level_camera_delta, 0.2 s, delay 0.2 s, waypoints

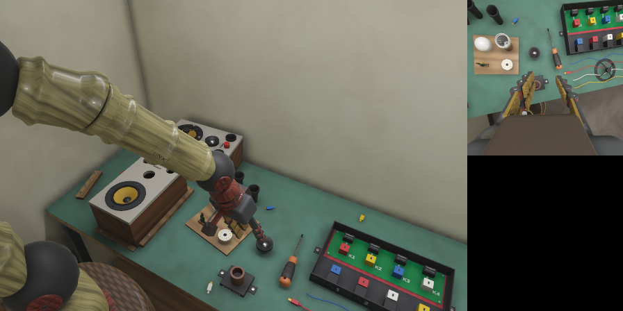R 40 734 550, 29 94 17, 78 -13 -61, 50. Base. Camera 954, 0 65 76, 100 0 0

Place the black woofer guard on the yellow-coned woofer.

R612505428501528497500 B500500500
